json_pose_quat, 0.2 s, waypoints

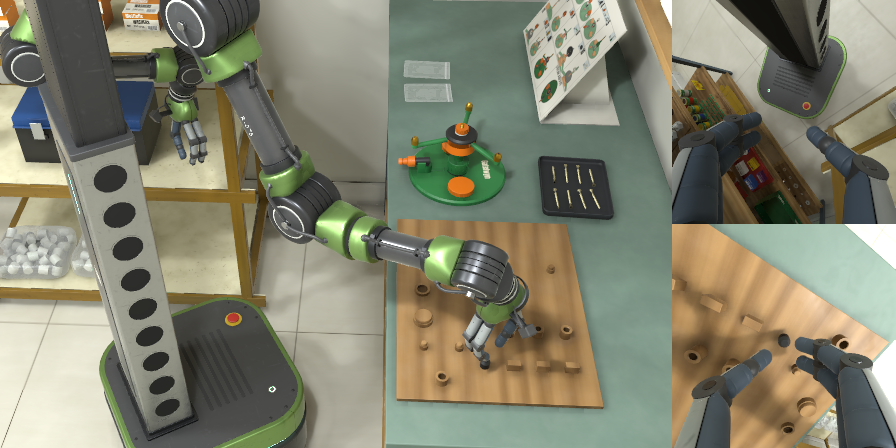R 374 -673 919, -6 0 -100, -99 -8 6, 25, tips 0 -22 145, 12 20 147, -12 20 147. L 116 188 827, -9 -39 -92, -24 90 -36, 49, tips 0 34 146, 12 -32 146, -12 -33 147. Base. Camera -291 -1390 2118, 33 64 -69, 89 -46 -1
{"right": {"position": [0.374, -0.673, 0.919], "rotation": [0.023, 0.735, -0.678, -0.022], "gripper": 0.025, "thumb": [0.000, -0.022, 0.145], "index": [0.012, 0.020, 0.147], "middle": [-0.012, 0.020, 0.147]}, "left": {"position": [0.116, 0.188, 0.827], "rotation": [0.070, 0.111, -0.972, 0.193], "gripper": 0.049, "thumb": [0.000, 0.034, 0.146], "index": [0.012, -0.032, 0.146], "middle": [-0.012, -0.033, 0.147]}, "base": [0.000, 0.000, 0.000]}

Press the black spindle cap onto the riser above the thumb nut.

{"right": {"position": [0.374, -0.672, 0.919], "index": [0.012, 0.020, 0.146]}, "left": {"gripper": 0.050, "index": [0.012, -0.033, 0.146]}}
